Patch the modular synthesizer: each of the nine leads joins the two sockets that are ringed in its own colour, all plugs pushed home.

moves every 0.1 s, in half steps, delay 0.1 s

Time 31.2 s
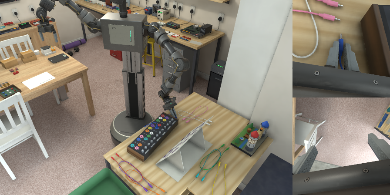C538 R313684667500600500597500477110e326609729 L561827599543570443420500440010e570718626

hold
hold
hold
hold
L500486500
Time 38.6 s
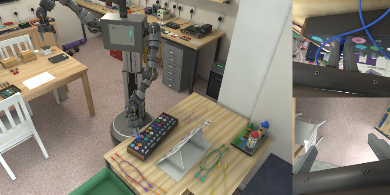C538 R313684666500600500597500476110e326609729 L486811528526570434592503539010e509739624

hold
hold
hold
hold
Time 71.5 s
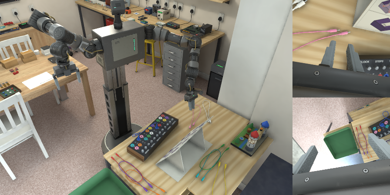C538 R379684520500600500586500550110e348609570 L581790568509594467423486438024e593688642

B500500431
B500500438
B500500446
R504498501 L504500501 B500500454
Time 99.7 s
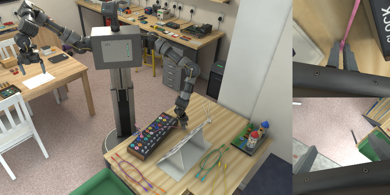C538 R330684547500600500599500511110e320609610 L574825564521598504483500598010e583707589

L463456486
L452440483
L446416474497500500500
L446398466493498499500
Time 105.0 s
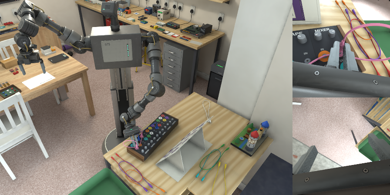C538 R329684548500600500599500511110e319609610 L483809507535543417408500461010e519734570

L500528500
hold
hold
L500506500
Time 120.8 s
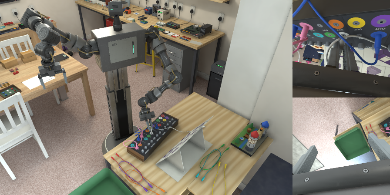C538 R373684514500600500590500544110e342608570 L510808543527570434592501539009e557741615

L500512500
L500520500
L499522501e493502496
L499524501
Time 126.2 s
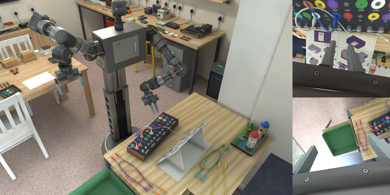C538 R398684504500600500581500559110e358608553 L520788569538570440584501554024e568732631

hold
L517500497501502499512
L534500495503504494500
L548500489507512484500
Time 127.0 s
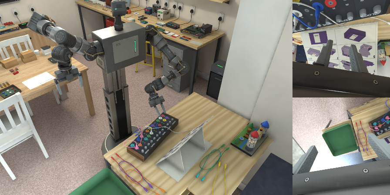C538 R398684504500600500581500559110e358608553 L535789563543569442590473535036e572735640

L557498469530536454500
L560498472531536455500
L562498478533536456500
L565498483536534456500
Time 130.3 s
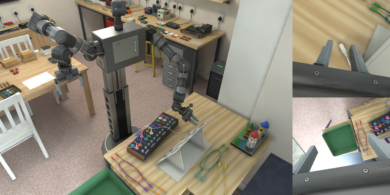C538 R398684504500600500581500559110e358608553 L601816568575557466459500409036e573722627

L489500494501512501500
L493498496500508500500
L497500497
hold
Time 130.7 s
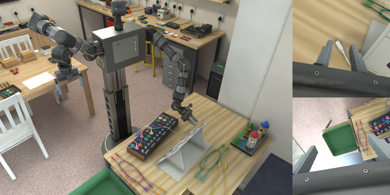C538 R398684504500600500581500559110e358608553 L599816567573557462454500411036e574721627

hold
hold
L506508497
L513516493
L518526487
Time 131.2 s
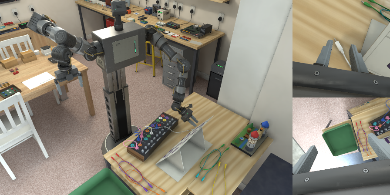C538 R398684504500600500581500559110e358608553 L600818566573557462454500411036e573722626

L521530485
L518530487
L510526493
L504522499
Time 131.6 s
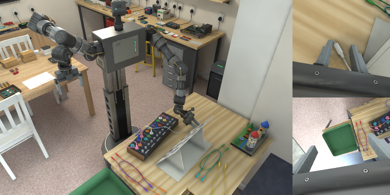C538 R398684504500600500581500559110e358608553 L604825563573557462454500411036e567727624

L500518500499502501464
L500510500
L500504500500500500500
hold
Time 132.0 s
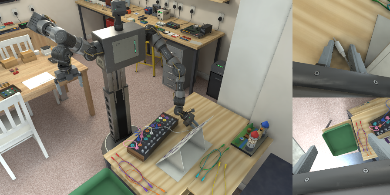C538 R398684504500600500581500559110e358608553 L604826563572557462453500412017e565729624

hold
hold
hold
hold
L492492500
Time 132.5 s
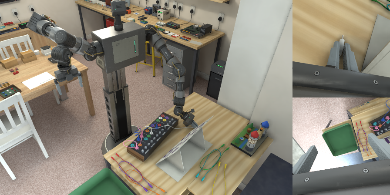C538 R398684504500600500581500559110e358608553 L604826563572557462453500412010e565729624

L479478496
L465456490
L452440488
L441418488494496506500
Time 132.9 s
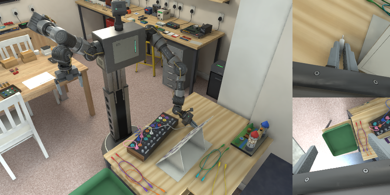C538 R398684504500600500581500559110e358608553 L598820562572558462453500412010e570723624

L434402490486492511500
L431400492473486521500
L431410495463478531500
L434420498456472538500
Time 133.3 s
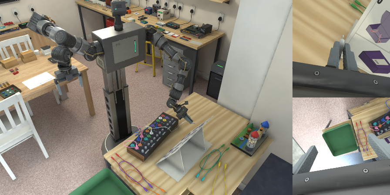C538 R398684504500600500581500559110e358608553 L584801560568560459461483410010e579720632

L438428500454470539500
L438432502456468541500
L438432505457466539500
L441438508460464539500
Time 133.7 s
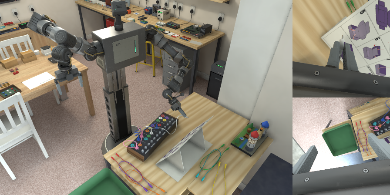C538 R398684504500600500581500559110e358608553 L571786560560565453490448415010e578731645

L439440512460462539500
L439448518463460539500
L438456519463460539500e450554529
L436476524464458541500e466534520
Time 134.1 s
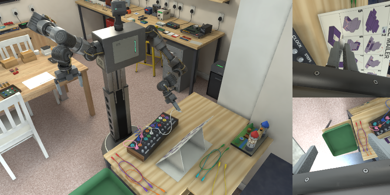C538 R398684504500600500581500559110e358608553 L558774563554568451529430435010e565748654

L440496522467458541500
L465528515470458541500
L493554504470456541500
L510570501470456541500
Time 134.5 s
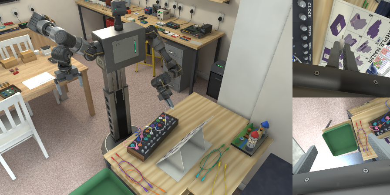C538 R398684504500600500581500559110e358608553 L549777566549571450568433471010e565748656

L510566504473456541500
L489542517473456541500
L463518528476454541500
L455506534477452539500
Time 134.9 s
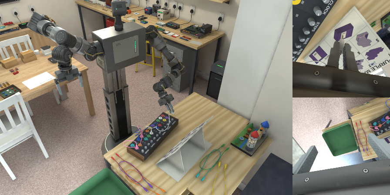C538 R398684504500600500581500559110e358608553 L548787568544574450587451504010e568747659

L456506535479452541500
L460510536479452541500
L463518537480454539500
L459528538484456535500
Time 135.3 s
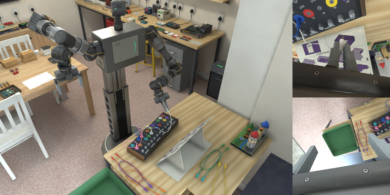C538 R398684504500600500581500559110e358608553 L539788575538579452589481541010e564751664

L454540539487462530500
L455548531491476520500
L467552518497490508500
L479546510
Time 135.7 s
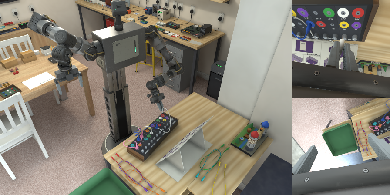C538 R398684504500600500581500559110e358608553 L530797582535582454579501561010e567749661

L491536506
L499518501
hold
hold
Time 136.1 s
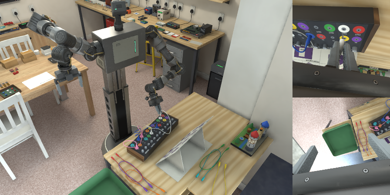C538 R398684504500600500581500559110e358608553 L528803583534582454579501561010e567748659

hold
L500500500
L500504500
L499512501497500500500
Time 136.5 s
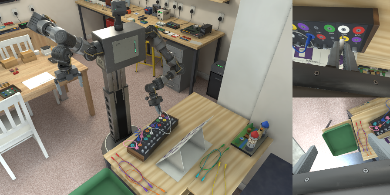C538 R398684504500600500581500559110e358608553 L528803583534582454579501561010e567748659

L499516501
L500514500
L499512501
L499510501
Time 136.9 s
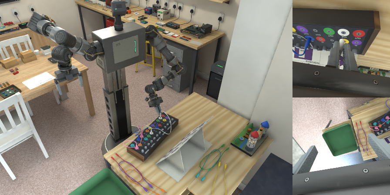C538 R398684504500600500581500559110e358608553 L528806583534582453579502561010e569745656

L500510500
L500510500
L500506500
hold
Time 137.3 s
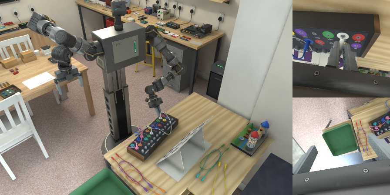C538 R398684504500600500581500559110e358608553 L528808583534582453579502561010e569745655

hold
L500510500
L500518500
L500520500
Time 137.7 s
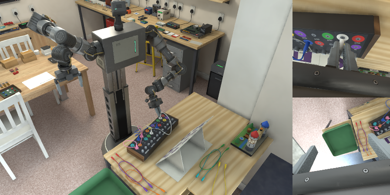C538 R398684504500600500581500559110e358608553 L528810583535581453579502561010e569744654

L500522500
L500522500
L500524500
L500524500
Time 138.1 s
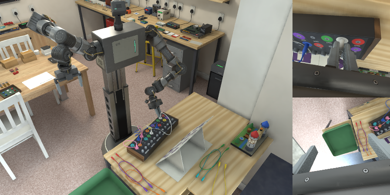C538 R398684504500600500581500559110e358608553 L528811583535581452579502562010e569743652

L500518500
L499506501
L499494501
L499492501
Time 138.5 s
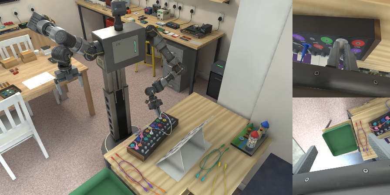C538 R398685504500600500581500559110e358609553 L528811583535581453579501561010e569744653

hold
L499492501
hold
hold
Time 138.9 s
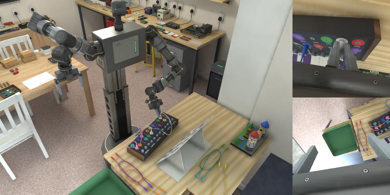C538 R398684504500600500581500559110e358608553 L528811583534582454579502561010e569745655

L499502501
L499508501
L499514501
L499520501
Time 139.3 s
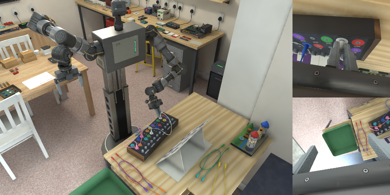C538 R398684504500600500581500559110e358608553 L528811583535581453579502562010e569744653

hold
hold
L499510501
L499502501
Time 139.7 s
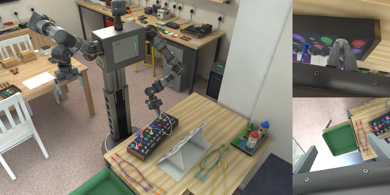C538 R398684504500600500581500559110e358609553 L528812583535581453579502562010e569743652

hold
hold
hold
hold
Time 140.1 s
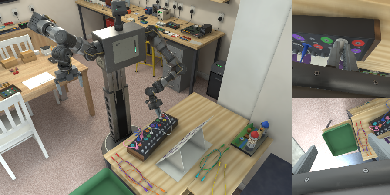C538 R398684504500600500581500559110e358608553 L528811583535581453579502561010e569744653

hold
L499502501501500501515
hold
hold
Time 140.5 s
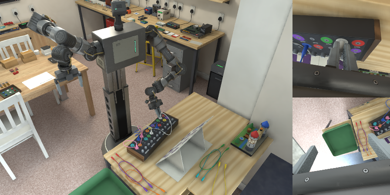C538 R398684504500600500581500559110e358608553 L528812583534582454579502561025e568745654

hold
hold
hold
L497488506
L490476513
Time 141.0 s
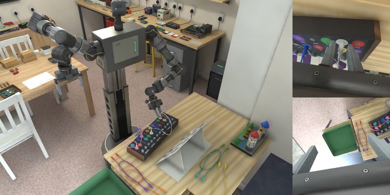C538 R398684504500600500581500559110e358608553 L528812584534582454579502561025e569745655

L484462521
L481454527
L480446531
L479446532
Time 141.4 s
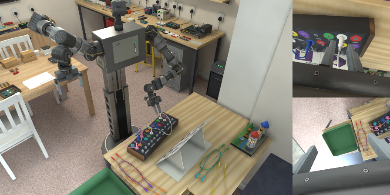C538 R398684504500600500581500559110e358608553 L524803588534582454579502561025e570744655

L479446530
L481450524
L489458514
L496470507
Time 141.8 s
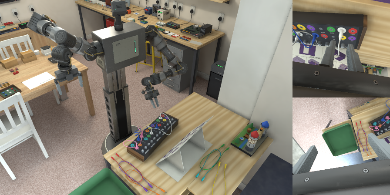C538 R398684504500600500581500559110e358608553 L520791594534582454579502561025e571743655

L500486500
hold
hold
hold
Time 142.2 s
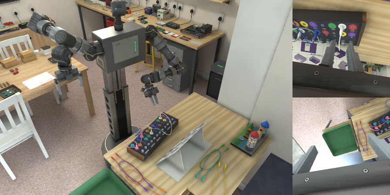C538 R398684504500600500581500559110e358608553 L520789594534582454579502562025e570744655

hold
L509500497500504497500
L526498489500512492500
L552494476502522482500
L581490465502534473500
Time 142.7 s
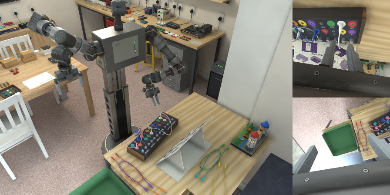C538 R398684504500600500581500559110e358608553 L525789592536580451584496555025e574741656

L611482458506546463500
L635474457509554455500
L657462460513558448500
L673450470520562444500
